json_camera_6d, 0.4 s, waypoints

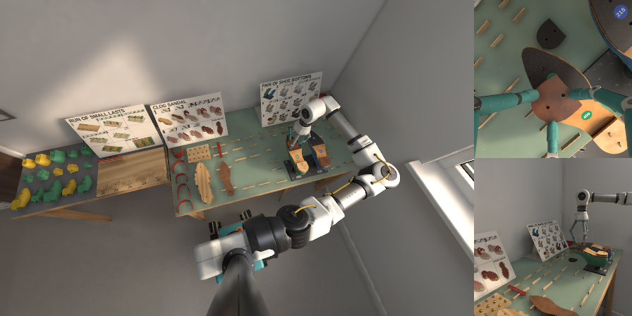R 327 -89 1031, 1 40 92, 50 79 -35, 46, tips 0 -28 199, 26 16 200, -27 14 200. Base. Camera 1879, -1 -40 -91
{"arm": {"position": [0.327, -0.089, 1.031], "rotation": [0.867, -0.460, 0.191, 0.498, 0.793, -0.350], "gripper": 0.046, "thumb": [0.000, -0.028, 0.199], "index": [0.026, 0.016, 0.200], "middle": [-0.027, 0.014, 0.200]}, "base": [0.000, 0.000, 0.000]}

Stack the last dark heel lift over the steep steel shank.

{"arm": {"position": [0.347, -0.046, 1.011], "rotation": [0.336, -0.862, 0.378, 0.942, 0.305, -0.141], "gripper": 0.032, "thumb": [0.000, -0.023, 0.199], "index": [0.018, 0.011, 0.198], "middle": [-0.018, 0.011, 0.198]}, "base": [0.000, -0.001, 0.000]}
